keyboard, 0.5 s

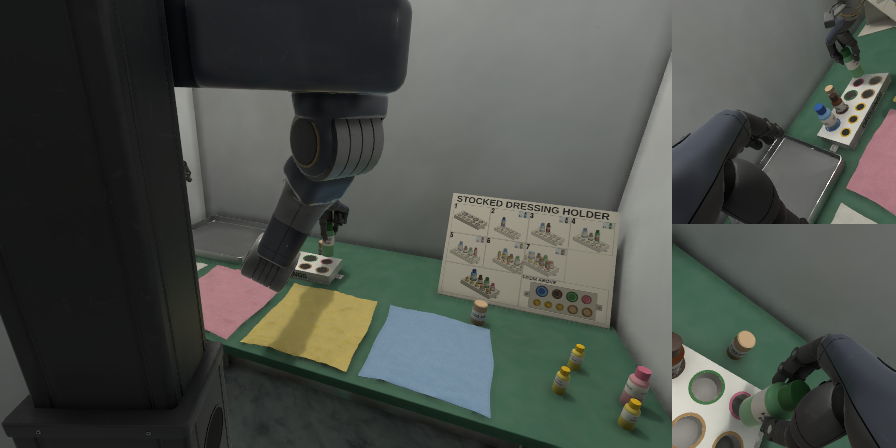R -10 408 975, 0 100 0, 37 0 93, 30, tips 15 22 124, 24 67 125, 6 67 125, -10 43 56, -22 42 51. L -450 254 913, 21 97 15, -78 26 -56, 96, tips 15 12 123, 21 -106 124, 4 -106 125, -13 -107 122, -28 -104 102. Base. Camera 541, 1 36 93, 100 -3 0

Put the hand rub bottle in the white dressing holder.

R> a53 f17 w27 q2 x14
